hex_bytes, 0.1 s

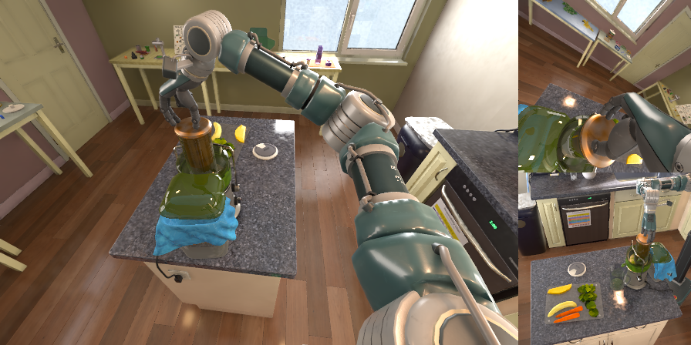R -194 292 477, 1 100 0, -93 1 37, 48, tips 16 15 125, 24 78 125, 6 77 125, -10 40 66, -22 39 59. Base. Head -28 45. Camera 724, 0 71 71, 100 0 0

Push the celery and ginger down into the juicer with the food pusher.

800800800800800800814800800800800800800800800800800800800800800800800800800800800
